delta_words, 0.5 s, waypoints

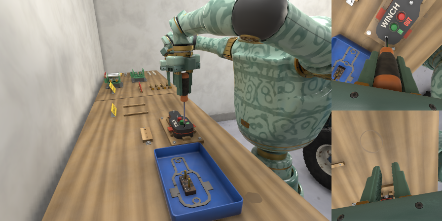R 22 227 1005, 1 100 0, 98 -1 21, 18. L 56 178 656, 0 100 -1, 83 0 55, 29. Base. Camera 375, -2 35 93, 100 5 0

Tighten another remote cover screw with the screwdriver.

R right 0 L right 1 down 5 cw 7 close 29 B500500500
